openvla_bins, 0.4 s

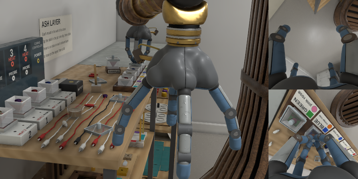R 12 -155 1702, -10 97 23, -18 21 -96, 9, tips 0 -14 179, 15 0 179, 0 14 179, -14 0 179. L 79 94 619, -3 96 27, 2 -27 96, 195, tips 0 110 179, 110 0 179, 0 -110 179, -110 0 179. Camera 399, 3 -96 -27

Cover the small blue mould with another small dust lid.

127 131 129 136 132 117 10 128 121 132 139 128 134 128 138 134 117 128 134 127 128 128 128 128 128 255 128 128 128 128 128 128 128 128 128 128 128 128
